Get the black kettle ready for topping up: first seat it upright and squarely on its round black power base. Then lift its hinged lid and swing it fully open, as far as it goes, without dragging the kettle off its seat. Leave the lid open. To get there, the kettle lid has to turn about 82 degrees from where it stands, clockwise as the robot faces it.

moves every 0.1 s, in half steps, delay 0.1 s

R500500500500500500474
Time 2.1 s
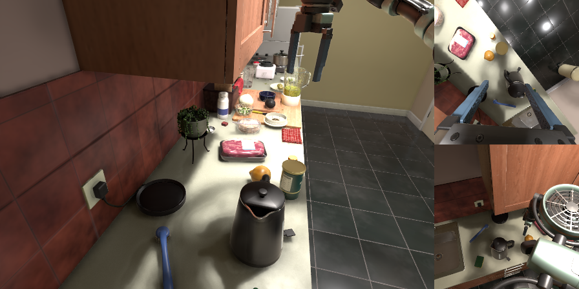C531 R558541416500600500549500413080e619490458

R498508499497498501500
R495522497496492502500
R488546493492484502500
R482570487486476504500
R477586484484472507500e497570517
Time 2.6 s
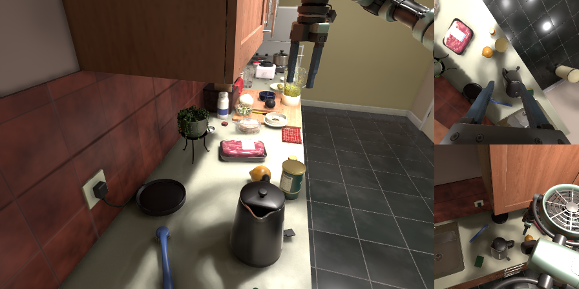C531 R556548415499600495557496418054e619495459

R476592486483470509500e504570514
R476594486482470511500e506574510
R476592486481468512500
R474592485483468513500
R474594485485470514500
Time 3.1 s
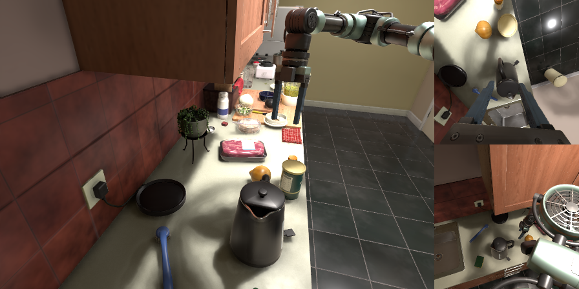C531 R549574411493597477579491439054e619516462

R477594484485470514500e507574492
R477592484485470514500e508566491
R479586484487474515500e505562487
R483576486488476516500e508558486
R488558489490482513500
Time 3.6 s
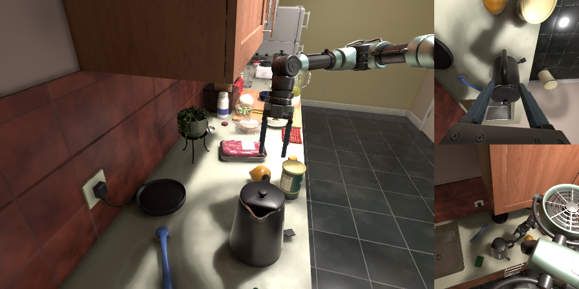C531 R543599406489591461593496464054e620536460

R492538493493488508500
R496520495497494505500
hold
hold
hold
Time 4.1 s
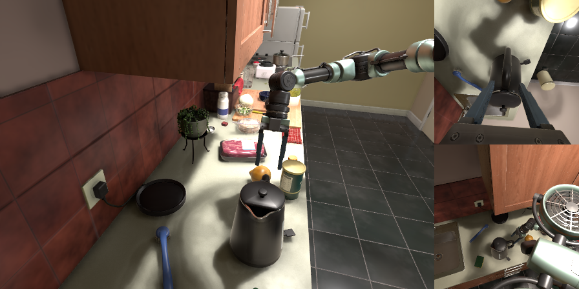C531 R541606405487589456596500471054e621544458

hold
R498514496497500501500
R494532490492500502500
R492554482486500504500
R492570474482500503500
R493578473481500505500e505554471
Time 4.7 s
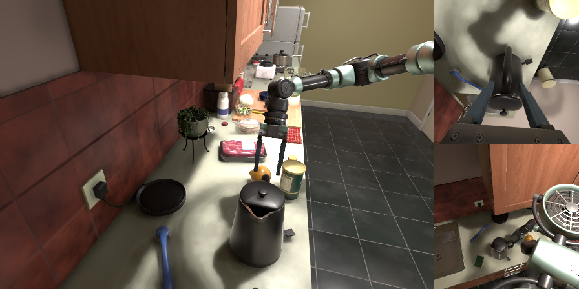C531 R540613403485586451596500471054e621549455

R492576474480500507500e504550468
R494566478486500504500
R497554482495500501500
R497536489499500502500
R498522496
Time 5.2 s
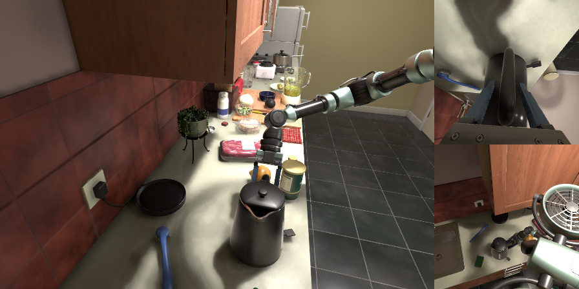C531 R539632396483578439596499472054e621562447

hold
R500502500
R500500500500500500460
R500500500500500500460
R500500500500500500460
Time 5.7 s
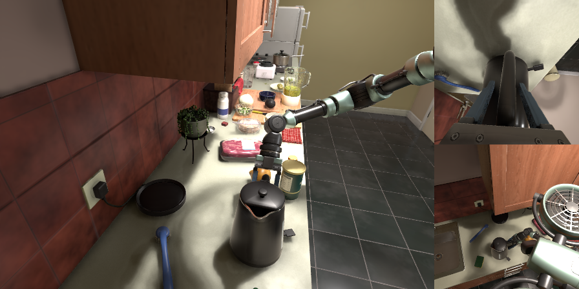C531 R538635395482578440596500472047e621563446

R500500500500500500467
hold
hold
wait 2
R500490500497500501500
R497476501
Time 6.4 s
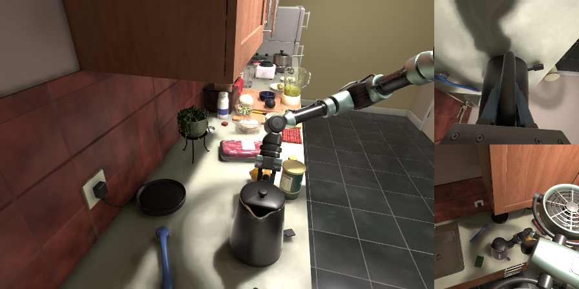C531 R538635395482578440596500472024e621563446

R494454503495500501500
R489434503
R488428505
R490444506
R494468503
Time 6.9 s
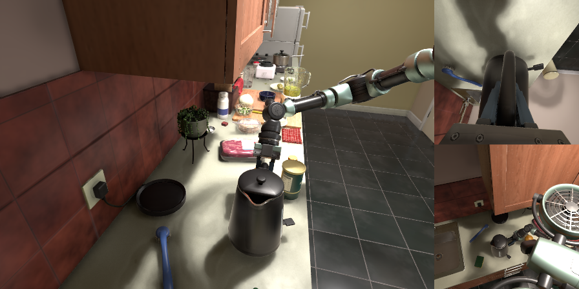C531 R536623397482578440596500472024e620559449

R498484499
R501490498492500502500e504504500
R503492499489500503500e504504500
hold
hold
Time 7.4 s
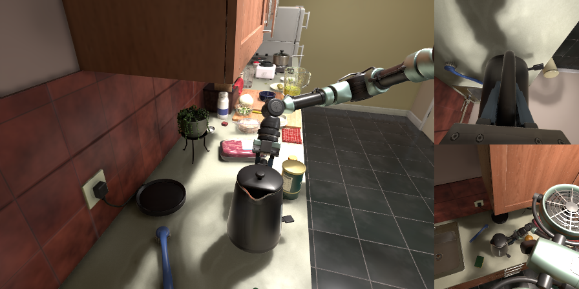C531 R536621397482577438596500472024e620558450

R500490500
R501490498491500504500
R499490502491502504500
R495490504492506502500
R487488511493512501500
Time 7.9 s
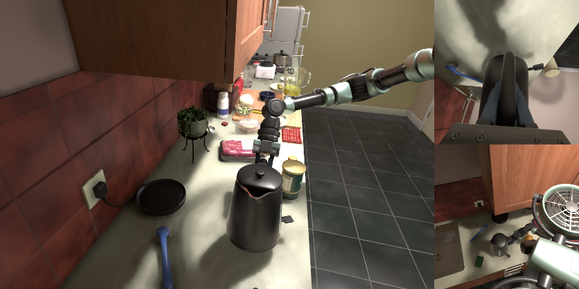C531 R535621397481576438596500471024e620558450

R478486518492518502500
R467484525492524502500
R458484529493530501500
R453482531495532501500
R453482531494534503500
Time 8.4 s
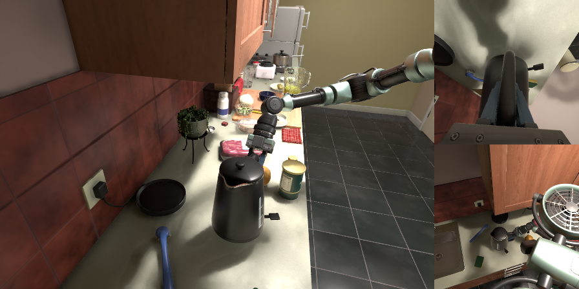C531 R526620403468576443587499450024e620559450

R452484528494534503500
R451484525494534503500
R449484524494534503500e484492500
R448484526494534503500e479492500
R447486525495534504500e478500494
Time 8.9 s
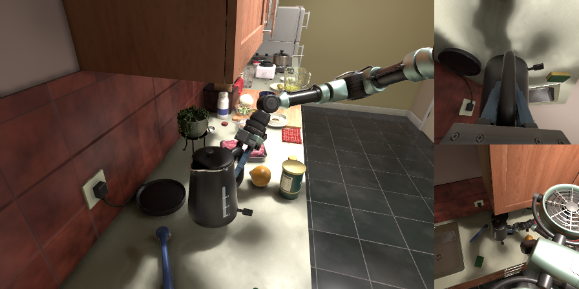C531 R512618411452577457565498424024e617557450

R445486524494532506500e475504491
R443486523494532506500e473506487
R443488523496534507500e469508485
R442490520496534507500e464508482
R440490521496534507500e460508477
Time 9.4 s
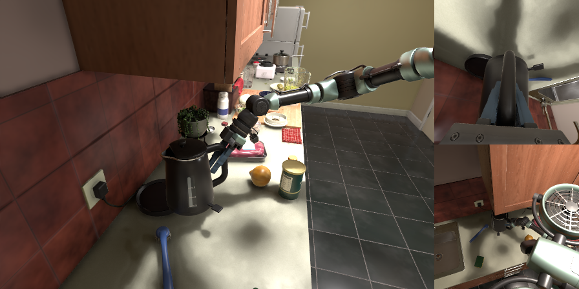C531 R496618418442578476536497407024e608556447

R438494520498532508500e455510470
R437496522499532506500
R439500518499532506500
R443506518500530509500
R453508514500524509500
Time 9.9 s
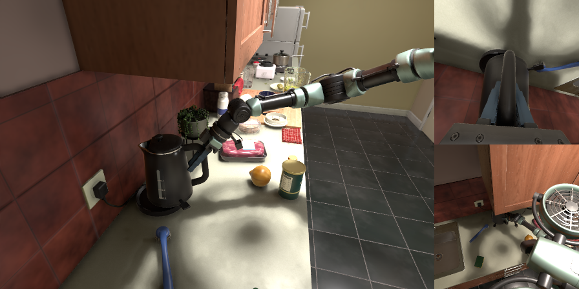C531 R479621423439579495504497400024e593556438

R464508511501520507500
R473506507501514507500
R483500506502508508500
R492494507
R496490507502500508500
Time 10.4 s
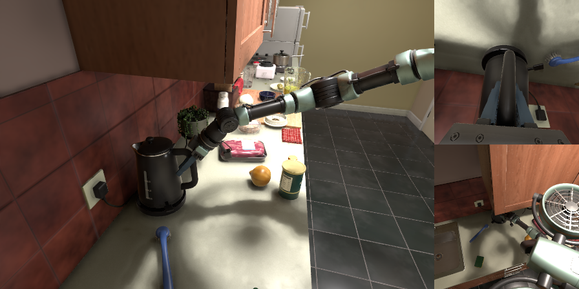C531 R471626424439579505488497401024e584556428

hold
R500488500504500509500
hold
R500490500504500509500
hold
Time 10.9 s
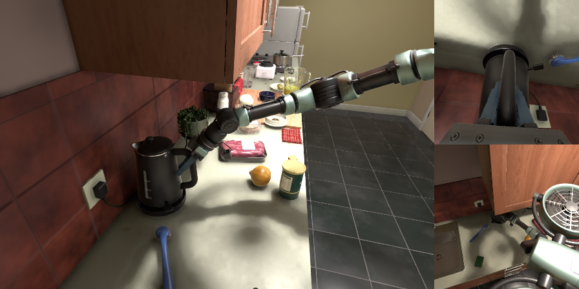C531 R471626425438578506488498401024e583556428

hold
hold
R501490503502500508500
R500490504504500509500
R500498504503500511500
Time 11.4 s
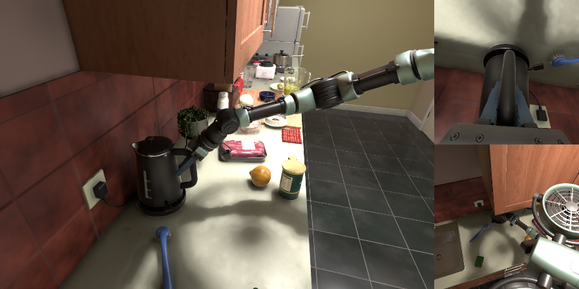C531 R471626425437578507488500401024e584556428

R500504504503500511500
R501510505
R501510503
R501508498500498504500
R501504498502500501500
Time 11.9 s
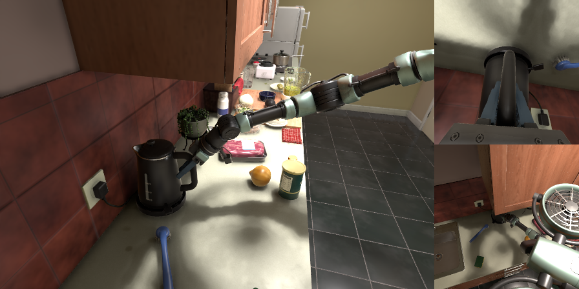C531 R471630426436577508488501401024e584558426

R500498500
R503498502501500503500
hold
hold
R502498501503500499500
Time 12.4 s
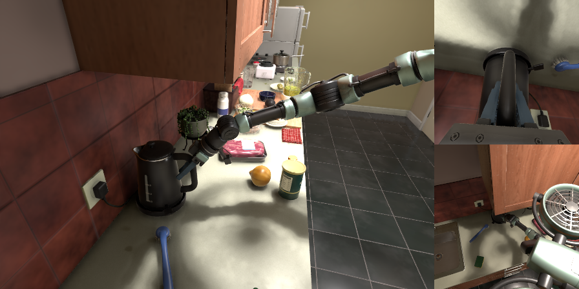C531 R471631426437577507488500401024e583558425

R500504500502500492522
hold
hold
hold
R503500502
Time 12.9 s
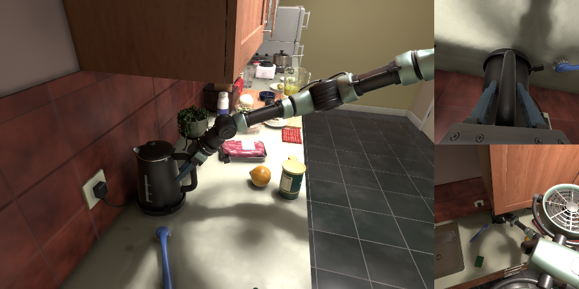C531 R471631426439579508489501401046e581556424

R507490499
R513476498501500503500
R518452497501500507500e539504545
R523430497501500514500e552506555
R523416497501500519500e555508550
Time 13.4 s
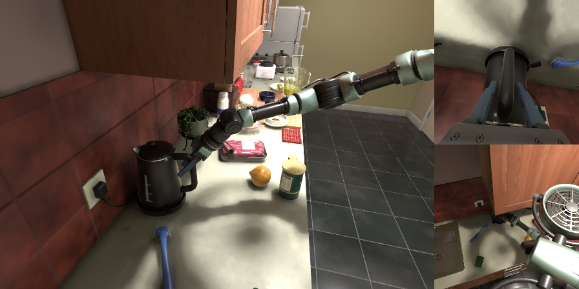C531 R474623425436577508488501401046e586557430

R518410497500500521500e549508539
R501408498502500522500e531500527
R479412500502500520500
R452432503502500520500
R428456505500498521500
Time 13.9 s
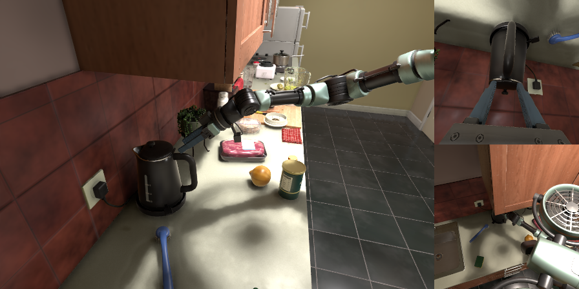C531 R474599425423563510488501401046e596558439

R420482507500498516500
R424502507501500510500
R446510506
R466506503
R486504501
